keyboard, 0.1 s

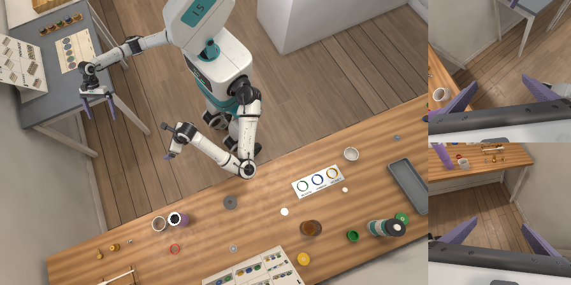R -735 1151 580, -5 80 -59, -100 0 9, 128. L -351 1129 401, -52 85 11, 22 1 98, 128. Base. Camera 1389, -11 94 33, 99 12 0

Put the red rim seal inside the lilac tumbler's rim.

B 7 0 1.7
